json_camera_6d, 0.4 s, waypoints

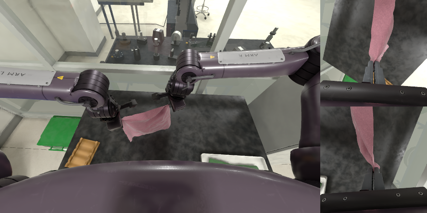R 55 -9 601, -8 31 95, -31 -91 27, 3. L -191 63 558, -9 31 95, 32 91 -26, 2. Base. Head 0 58. Camera 1621, 0 -53 -85
{"right": {"position": [0.055, -0.009, 0.601], "rotation": [-0.946, 0.277, -0.171, -0.315, -0.910, 0.268], "gripper": 0.003}, "left": {"position": [-0.191, 0.063, 0.558], "rotation": [0.945, -0.277, 0.176, 0.317, 0.911, -0.265], "gripper": 0.002}, "base": [0.000, 0.000, 0.000], "head": [0.000, 1.011]}

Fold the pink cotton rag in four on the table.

{"right": {"position": [0.056, -0.017, 0.598], "rotation": [-0.940, 0.291, -0.179, -0.331, -0.907, 0.261], "gripper": 0.005}, "left": {"position": [-0.189, 0.060, 0.552], "rotation": [0.943, -0.280, 0.179, 0.321, 0.910, -0.264], "gripper": 0.000}, "base": [0.000, 0.000, 0.000], "head": [0.001, 1.011]}
